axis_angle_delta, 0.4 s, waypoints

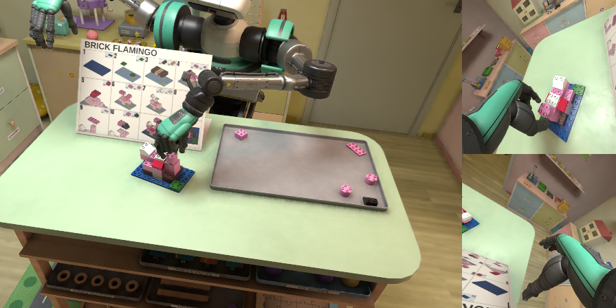R 497 -359 1106, 0 0 -100, 100 0 0, 96, tips 15 -12 123, 21 106 124, 4 106 125, -13 107 122, -28 104 102. L 622 29 899, 0 0 -100, -75 67 1, 25, tips 14 -19 125, 15 -73 126, 7 -44 65, -10 -42 58, -22 -41 53. Base. Camera 1286 357 1499, -75 -18 -63, -29 95 7

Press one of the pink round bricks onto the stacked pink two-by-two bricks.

right position: 0.0 0.0 0.0; rotation: -0.01 1.00 -0.01 0.1; thumb: 0.0 0.0 0.0
left position: 0.0 0.0 1.2; rotation: 0.00 -0.01 -1.00 9.2; gripper: 2.6; thumb: 0.0 0.0 0.0; index: 0.0 -0.3 0.0; middle: 0.0 0.1 0.8; ring: 0.0 0.1 0.6; little: 0.1 0.1 0.5
base: 0.0 0.0 0.0
